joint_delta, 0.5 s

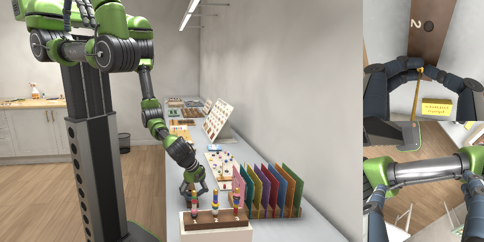R joints -2 78 129 -2 113 1, 267 -212 1560, 0 0 -100, 100 0 0, 126, tips 0 -75 146, 12 74 147, -12 74 147. L joints -28 19 69 -36 -80 -101, 560 28 884, -4 -4 -100, 68 73 -6, 0, tips 0 9 129, 12 -8 130, -12 -9 130. Torso joints 762. Base. Camera 983 -590 1437, -59 76 -27, 79 61 -1

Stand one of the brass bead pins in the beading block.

L500501495499503503518t500510501i500491500m500492500 B500500500
